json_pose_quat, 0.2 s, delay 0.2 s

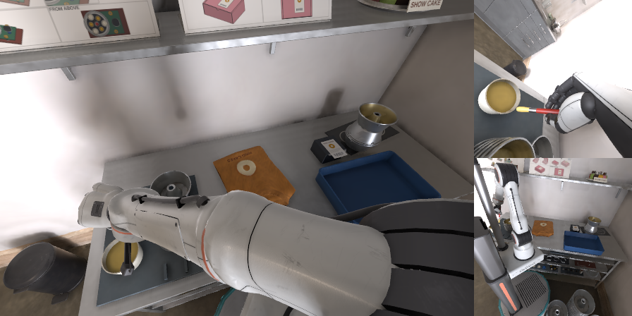R 78 624 1075, 34 31 -89, -41 90 15, 7, tips 20 51 176, 33 79 177, 10 79 179, -14 61 79, -31 59 72. Base. Head 26 50. Camera 9 192 1645, 58 28 -77, 44 -90 0
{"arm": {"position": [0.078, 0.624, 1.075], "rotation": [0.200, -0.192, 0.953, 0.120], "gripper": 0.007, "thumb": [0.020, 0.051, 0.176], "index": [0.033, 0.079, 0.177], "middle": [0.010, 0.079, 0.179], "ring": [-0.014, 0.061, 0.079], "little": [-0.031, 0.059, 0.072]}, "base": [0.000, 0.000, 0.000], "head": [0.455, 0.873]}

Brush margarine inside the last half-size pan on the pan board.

{"arm": {"position": [0.053, 0.635, 1.062], "rotation": [0.185, -0.029, 0.982, 0.009], "gripper": 0.000, "thumb": [0.024, 0.076, 0.167], "index": [0.030, 0.064, 0.170], "middle": [0.009, 0.070, 0.176], "ring": [-0.015, 0.061, 0.079], "little": [-0.030, 0.059, 0.073]}}
